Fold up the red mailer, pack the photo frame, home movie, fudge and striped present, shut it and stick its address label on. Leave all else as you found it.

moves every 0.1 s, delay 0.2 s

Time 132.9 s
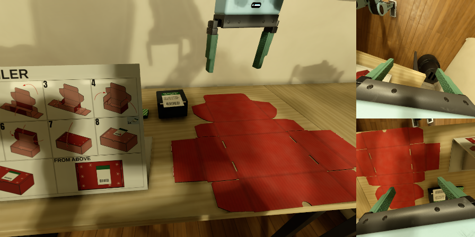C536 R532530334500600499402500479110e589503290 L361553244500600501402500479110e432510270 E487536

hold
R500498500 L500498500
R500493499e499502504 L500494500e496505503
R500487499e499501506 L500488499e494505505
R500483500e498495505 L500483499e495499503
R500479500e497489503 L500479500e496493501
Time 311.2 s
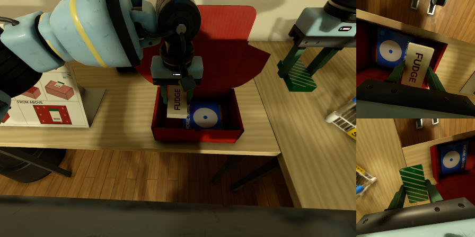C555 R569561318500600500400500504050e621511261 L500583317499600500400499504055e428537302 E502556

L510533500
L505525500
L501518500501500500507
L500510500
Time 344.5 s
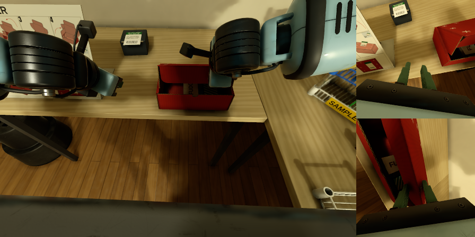C555 R527578343505572570504430571035e595514283 L454575332506575566587529459028e378519276 E502556

R499512496500500500500 L490495499497509508500
R500507495485500500527
R500502496479501501500
R500501495477501501500
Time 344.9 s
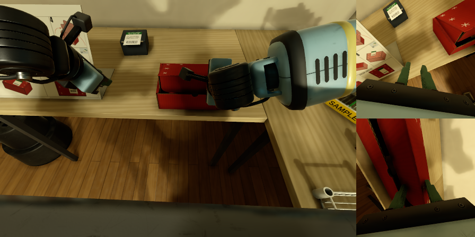C555 R526584340505566575504425566055e593518285 L448572331505579561573539444028e374516271 E502556

R500501493477500501500
R500503491477500502516
R499510488478500502500
R499515487481500501500e496507504
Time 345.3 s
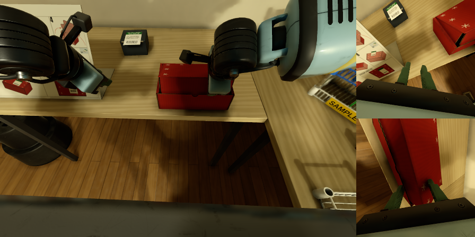C555 R526584337504587549505451587069e594515284 L448572331504579561573539444028e374516271 E502556

R499518489487499500500e495506504
R500516495493500500500
R500514498496500500500
R500512499497500500500
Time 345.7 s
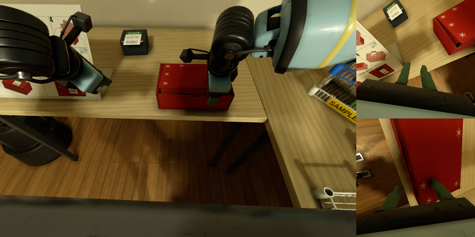C555 R526590332502596528506472596078e593517285 L448572331504579561573539444028e374516271 E502556

R500507499
R500500500
R500485500
R502472502499500502460
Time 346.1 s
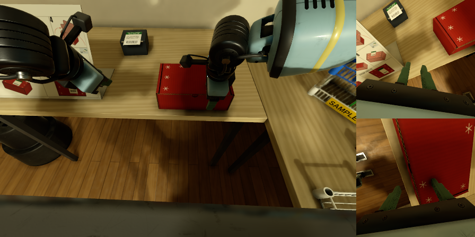C555 R526594332502597525506475597078e592520286 L448572331504579561573539444028e374516271 E502556

R510473508497499510460
R519481516495498518460
R526486521494497523460
R527488523494496526461
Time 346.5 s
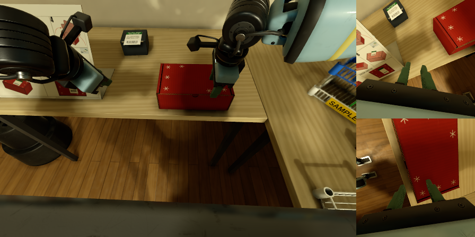C555 R527585333495597523507478597054e597518284 L448572331505579561573539444028e374516271 E502556

R527487523494496526500
R527486523494497526500
R527486523493497526500
R526487522494496525500
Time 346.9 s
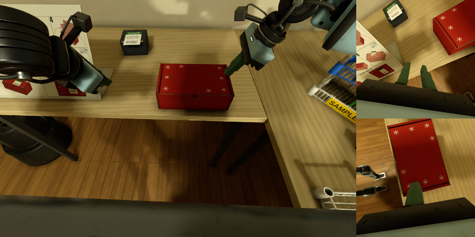C555 R540578344454588512508491599000e612529277 L448572331505579561573539444028e374516271 E502556

R515491513497497515500
R504497504499499505500
hold
hold
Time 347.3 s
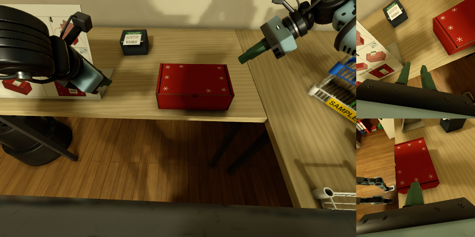C555 R549573351430572504506500600000e613538276 L448572331504579561573539444028e374516271 E502556

L500500500
hold
hold
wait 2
L500501501 B505500501
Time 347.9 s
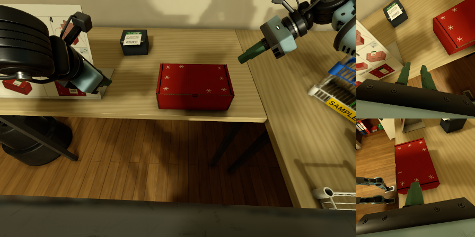C555 R549573351430572504506500600000e613538276 L448572331504579561573539444028e374516271 E502556

B517500502
L500501502500500501500 B530500504
B538501506
B535501506
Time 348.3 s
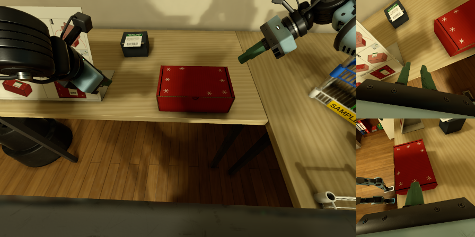C555 R549573352431572505506499600000e613539276 L448572332504579562573539445028e374516271 E502556

B521500503
hold
hold
hold
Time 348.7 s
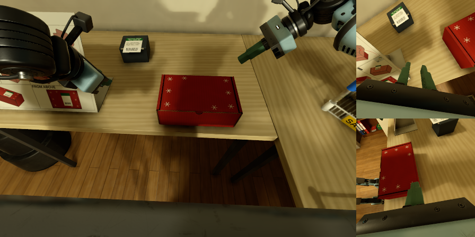C556 R549574351431572504506500600000e613538275 L448573331504579561573539444028e374516269 E502556

hold
hold
hold
hold
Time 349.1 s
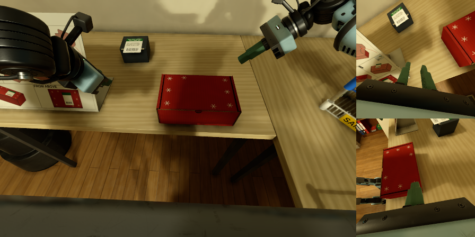C555 R549574351431572504506500600000e613538276 L448572331504579561573540444028e374516271 E502556

hold
hold
L500503525504506508500
L500506549508513516500
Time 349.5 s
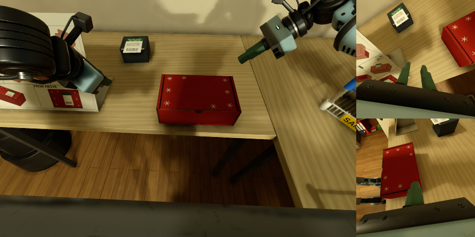C555 R549573351431572504506500600000e613538276 L448572331504579561573540444028e374516271 E502556

L501508558509516518500e522500522
L500507558510516518500e522499520
L500506557511515519500e523503521
L501506557510515519500e524505521
